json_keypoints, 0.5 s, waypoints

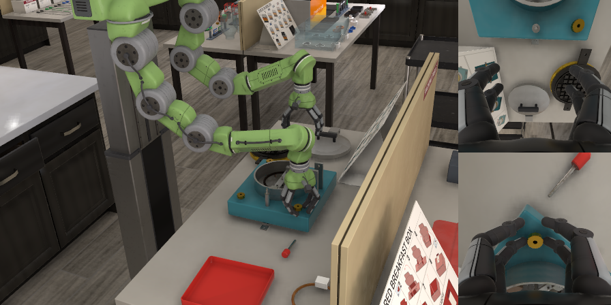R 561 -101 89, 1 0 -100, -77 -64 0, 24, tips 18 -22 145, 18 18 145, -18 21 146, -18 -21 146. L 446 245 196, 0 0 -100, -100 0 0, 107, tips 18 61 147, 18 -62 147, -18 -62 147, -18 62 147. Base. Camera 1061 -1465 1092, -42 77 -48, 89 44 -7
{"right": {"points": [560.1, -100.3, 208.9, 577.9, -86.6, 89.0, 543.9, -114.8, 88.8], "thumb": [18.2, -21.9, 144.7], "index": [18.4, 18.3, 144.9], "middle": [-18.4, 21.3, 145.8], "ring": [-18.4, -20.6, 145.8]}, "left": {"points": [446.3, 245.2, 316.1, 382.6, 245.3, 196.3, 509.6, 245.5, 196.0], "thumb": [18.2, 61.4, 147.0], "index": [18.4, -61.6, 146.9], "middle": [-18.4, -61.7, 147.0], "ring": [-18.4, 62.5, 147.2]}, "base": [0.0, 0.0, 0.000]}

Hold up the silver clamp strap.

{"right": {"points": [542.9, -114.7, 239.3, 574.6, -104.0, 119.4, 512.5, -126.9, 119.2], "thumb": [18.2, -30.7, 146.6], "index": [18.4, 31.3, 146.6], "middle": [-18.4, 29.9, 146.7], "ring": [-18.4, -30.7, 146.2]}, "left": {"points": [445.4, 137.5, 293.6, 397.1, 137.4, 173.7, 493.3, 137.6, 173.5], "thumb": [18.2, 49.1, 146.1], "index": [18.4, -40.8, 141.9], "middle": [-18.4, -41.0, 141.9], "ring": [-18.4, 43.6, 145.2]}, "base": [-0.1, 0.1, 0.000]}
